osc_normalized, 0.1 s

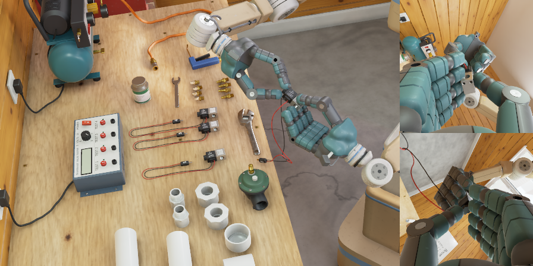R 556 -262 1207, -5 91 -42, -74 25 63, 8, tips 0 -19 179, 43 15 183, 14 15 183, -14 15 183, -43 15 183. L 564 -192 1170, -3 -90 43, -24 42 87, 12, tips 0 25 180, 43 -14 183, 14 -13 183, -14 -14 183, -43 -14 183. Camera 1690 514 2359, -52 -51 -69, -61 78 -11

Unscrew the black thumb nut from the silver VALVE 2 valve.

[-0.002, 0.000, -0.003, 0.009, 0.256, -0.146, 0.97, 0.000, 0.008, -0.003, 0.000, -0.007, -0.003, 0.000, -0.007, -0.003, 0.000, -0.007, -0.003, 0.000, -0.007, -0.003, 0.000, 0.000, 0.000, 0.000, 0.000, 0.000, 1.00, 0.000, -0.022, -0.016, 0.000, 0.009, -0.006, 0.000, 0.013, -0.006, 0.000, 0.009, -0.006, 0.000, 0.009, -0.006]
